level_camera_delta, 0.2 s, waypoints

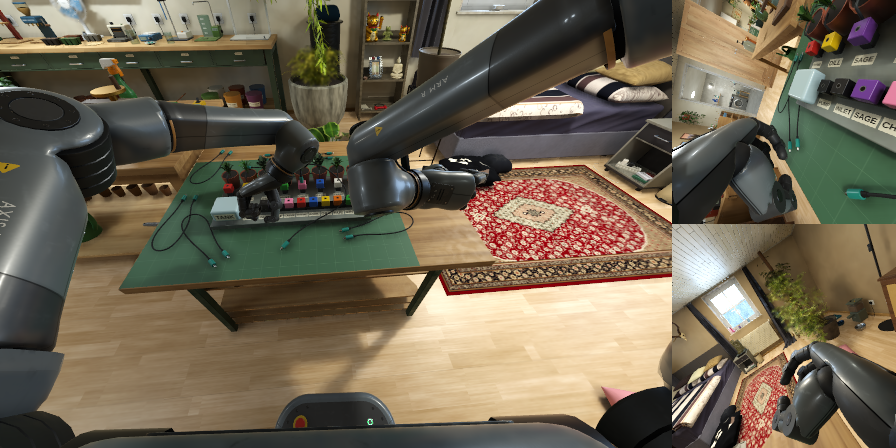R 233 262 378, 41 35 84, 90 1 -44, 5, tips 17 31 107, 25 62 109, 6 44 75, -13 40 66. L -194 419 390, -6 88 -47, 99 0 -13, 10, tips 17 -28 108, 26 -64 109, 6 -44 75, -13 -40 66. Base. Head -1 47. Camera 527, 0 74 68, 100 0 0

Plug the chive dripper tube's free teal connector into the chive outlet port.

R500500500500500500499t499500500i500500500m500500500r500500500 L518514501498515508501t500500500i500500499m500501499r500500500 B500500500
